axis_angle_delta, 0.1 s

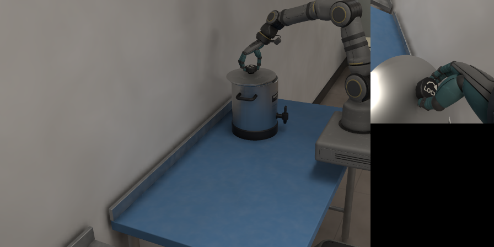R 522 -85 322, 0 0 -100, 86 50 0, 41, tips 13 12 105, 18 66 105, 3 66 105. Base. Camera -183 1693 1005, 45 -78 -44, -88 -48 -6

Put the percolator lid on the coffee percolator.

position: 0.9 -5.7 -0.8; rotation: -0.13 -0.07 -0.99 3.5; gripper: 2.6; thumb: 0.3 3.5 -1.1; index: -0.1 -2.3 -0.6; middle: 0.1 -1.3 -0.4
base: 0.0 0.0 0.0
